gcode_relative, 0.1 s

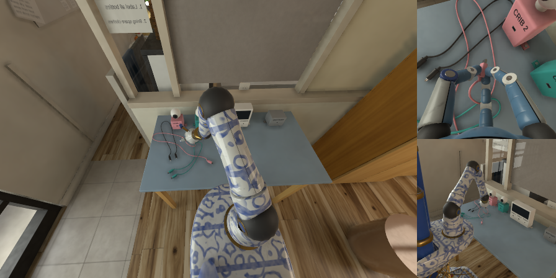R 573 244 63, 46 48 -75, 56 -81 -18, 3, tips 0 -18 146, 5 1 147, -5 1 147. Base. Camera 14 144 786, 60 -5 -80, -9 -100 0

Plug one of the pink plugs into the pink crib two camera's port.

G91 G1 X4.5 Y5.3 Z0.0 A4.8 B1.4 C-4.2 S39.2
